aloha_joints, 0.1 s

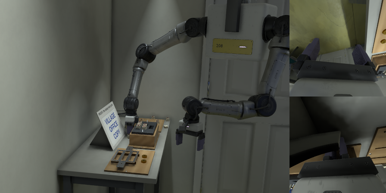R joints -4 68 -58 79 64 -29 76, 189 -559 18, 0 0 -100, -87 -50 0, 13. L joints 21 -1 -42 79 14 -96 41, 449 -2 138, 0 0 -100, 0 -100 0, 94. Torso joints 597. Base. Camera 1644 666 612, -78 -60 -19, -62 79 3
[0.375, -0.012, -0.730, 1.387, 0.240, -1.676, 0.723, 1.00, -0.072, 1.193, -1.015, 1.383, 1.123, -0.498, 1.330, 0.14, 0.597, 0.000, 0.000, 0.000]

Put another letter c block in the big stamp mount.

[0.375, -0.012, -0.730, 1.386, 0.240, -1.676, 0.723, 1.00, -0.082, 1.223, -1.008, 1.426, 1.111, -0.504, 1.358, 0.00, 0.597, 0.000, 0.000, 0.000]
